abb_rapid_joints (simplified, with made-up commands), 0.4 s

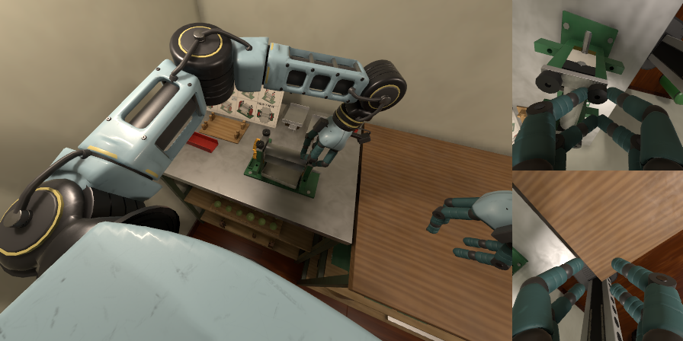R joints 84 73 -68 128 -82 104 -4, 371 -267 214, 0 0 -100, -51 -86 0, 32, tips 19 -24 131, 19 24 131, -19 24 131, -19 -25 131. L joints 104 9 -102 79 -75 101 -89, 456 44 179, -13 29 -95, -92 -39 0, 18, tips 19 17 130, 19 -17 131, -19 -5 127, -19 5 127. Torso joints 713. Base. Head 29 56. Camera 117 31 561, 49 27 -83, 48 -88 0
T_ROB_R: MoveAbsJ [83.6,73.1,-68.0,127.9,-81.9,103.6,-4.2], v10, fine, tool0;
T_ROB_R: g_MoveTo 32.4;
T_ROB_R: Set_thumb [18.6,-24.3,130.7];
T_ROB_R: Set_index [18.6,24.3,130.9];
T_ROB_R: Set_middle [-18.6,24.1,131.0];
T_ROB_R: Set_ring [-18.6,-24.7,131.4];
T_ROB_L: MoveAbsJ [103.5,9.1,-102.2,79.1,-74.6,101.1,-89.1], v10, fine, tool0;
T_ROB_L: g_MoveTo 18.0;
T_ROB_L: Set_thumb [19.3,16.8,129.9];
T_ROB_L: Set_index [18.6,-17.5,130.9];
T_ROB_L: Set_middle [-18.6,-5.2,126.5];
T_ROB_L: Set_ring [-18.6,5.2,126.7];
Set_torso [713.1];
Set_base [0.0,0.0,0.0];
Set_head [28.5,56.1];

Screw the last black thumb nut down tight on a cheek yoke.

T_ROB_R: MoveAbsJ [83.7,72.7,-68.0,127.7,-82.0,103.7,-4.0], v10, fine, tool0;
T_ROB_R: g_MoveTo 32.0;
T_ROB_R: Set_thumb [18.6,-24.9,130.6];
T_ROB_R: Set_index [18.6,24.1,130.9];
T_ROB_R: Set_middle [-18.6,24.7,130.5];
T_ROB_R: Set_ring [-18.6,-25.3,130.6];
T_ROB_L: MoveAbsJ [105.6,15.7,-101.7,96.8,-91.1,92.1,-142.9], v200, fine, tool0;
T_ROB_L: g_MoveTo 3.2;
T_ROB_L: Set_thumb [18.9,-0.2,122.9];
T_ROB_L: Set_index [18.6,12.0,115.9];
T_ROB_L: Set_middle [-18.6,10.3,118.0];
T_ROB_L: Set_ring [-18.6,-10.3,117.7];
Set_base [0.0,0.1,0.0];
